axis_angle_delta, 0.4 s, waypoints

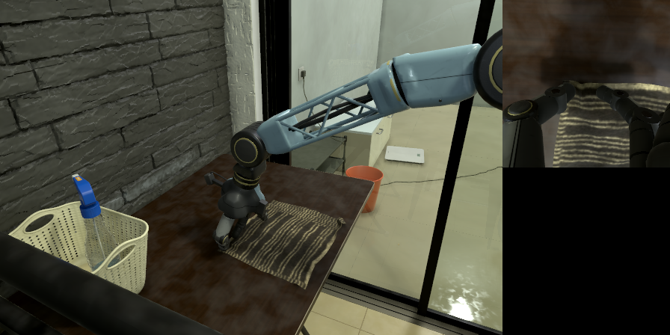R 1068 -49 749, 30 1 -96, -2 -100 -2, 30, tips 0 -28 176, 30 124 157, 0 25 178, -30 121 160. Camera 632 565 1299, 46 -78 -43, -87 -49 -5

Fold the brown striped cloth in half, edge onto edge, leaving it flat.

position: -0.1 -0.1 -0.3; rotation: -0.78 0.54 -0.31 0.2; gripper: 1.8; thumb: 0.0 0.6 0.0; index: 0.0 0.0 0.0; middle: 0.0 -0.6 0.1; ring: 0.0 0.4 -0.4
